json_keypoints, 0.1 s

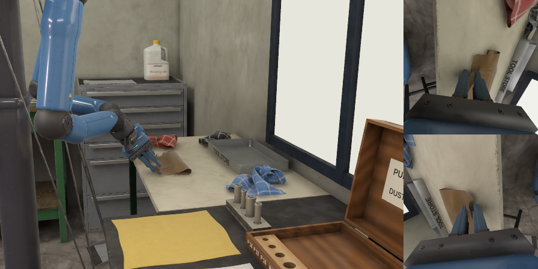R 345 -39 826, 64 0 -77, -77 3 -64, 16. L 350 116 825, 64 0 -77, 77 -3 64, 16. Base. Camera 80 -1522 1289, 27 93 -23, 96 -28 1
{"right": {"points": [268.0, -38.6, 918.0, 358.5, -39.7, 837.1, 330.9, -38.5, 814.2]}, "left": {"points": [273.6, 116.2, 916.9, 364.1, 115.8, 836.2, 336.5, 116.9, 813.2]}, "base": [0.0, 0.0, 0.000]}

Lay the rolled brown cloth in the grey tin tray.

{"right": {"points": [261.3, -38.8, 917.4, 351.9, -39.7, 836.8, 324.3, -38.7, 813.8]}, "left": {"points": [266.7, 116.4, 917.9, 357.2, 116.0, 837.1, 329.6, 117.0, 814.1]}, "base": [0.1, 0.0, 0.000]}
